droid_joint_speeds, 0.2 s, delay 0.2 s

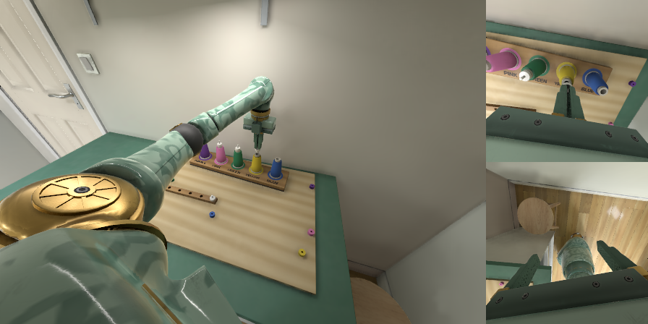R joints 105 74 -87 125 -124 119 -128, 388 -326 220, 0 0 -100, -65 -76 1, 110. L joints 73 48 -42 67 114 -138 86, 566 449 165, 0 0 -100, 44 -90 0, 4. Torso joints 299. Base. Head 48 39. Camera 139 64 545, 52 58 -63, 74 -67 0

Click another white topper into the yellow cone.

[0.00, 0.00, 0.00, 0.00, 0.00, 0.00, 0.00, 0.00, -0.08, 0.01, 0.03, 0.03, -0.07, 0.08, -0.05, 1.00, 0.000, 0.000, 0.000, 0.00, 0.00, 0.00]
